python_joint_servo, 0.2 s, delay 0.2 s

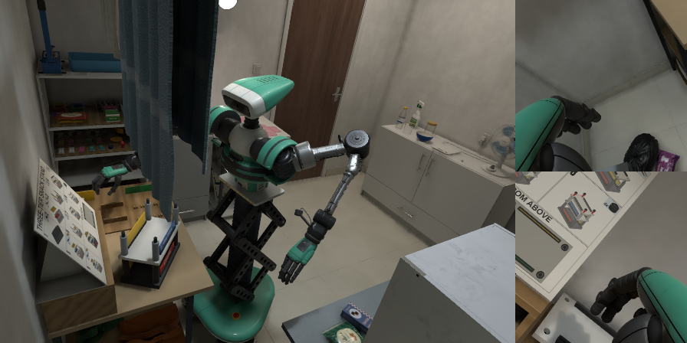R joints 53 67 -64 115 14 -55 73, 568 -271 191, 41 -5 -91, 90 -10 42, 34, tips 14 22 124, 24 72 125, 7 71 125, -10 40 66, -21 39 60. L joints 61 147 -99 135 113 -20 -32, 171 482 151, -5 0 -100, -100 -1 5, 96, tips 15 12 123, 21 -106 124, 4 -106 125, -13 -107 122, -28 -104 102. Torso joints 313. Base. Camera 937 991 1014, -62 -62 -47, -75 65 13
right.servo_j([0.932, 1.167, -1.113, 2.011, 0.249, -0.959, 1.272])
right.gripper.move(0.034)
right.move_thumb(0.014, 0.022, 0.124)
right.move_index(0.024, 0.072, 0.125)
right.move_middle(0.007, 0.071, 0.125)
right.move_ring(-0.010, 0.040, 0.066)
right.move_little(-0.021, 0.039, 0.060)
left.servo_j([1.068, 2.559, -1.734, 2.363, 1.975, -0.344, -0.559])
left.gripper.move(0.096)
left.move_thumb(0.015, 0.012, 0.123)
left.move_index(0.021, -0.106, 0.124)
left.move_middle(0.004, -0.106, 0.125)
left.move_ring(-0.013, -0.107, 0.122)
left.move_little(-0.028, -0.104, 0.102)
torso.move(0.313)
base.move(0.000, 0.000, 0.000)

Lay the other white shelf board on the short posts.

right.servo_j([0.802, 1.093, -1.091, 1.725, -0.086, -0.768, 1.498])
right.move_thumb(0.015, 0.022, 0.124)
right.move_ring(-0.010, 0.040, 0.065)
